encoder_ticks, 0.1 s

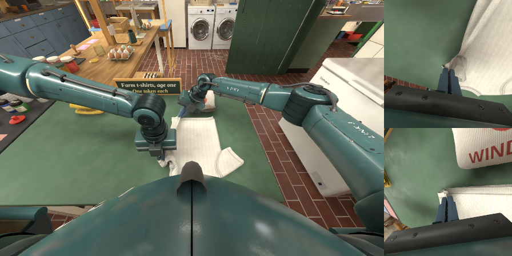R joints 79 14 -91 67 -79 56 46, 550 51 44, 4 52 -85, 1 -85 -52, 3. L joints 102 32 -113 127 90 -75 98, 317 108 72, -2 7 -100, 9 -99 -7, 4. Torso joints 371. Base. Head 0 50. Camera 106 0 475, 64 0 -77, 0 -100 0
2944,2205,1008,2805,1150,2688,2575,3,3212,2413,768,3495,3077,1196,3160,4,371,0,0,2048,2047,2616

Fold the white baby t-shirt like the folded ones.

2960,2185,992,2802,1130,2692,2609,5,3211,2453,761,3512,3059,1205,3068,0,371,0,0,2048,2048,2616
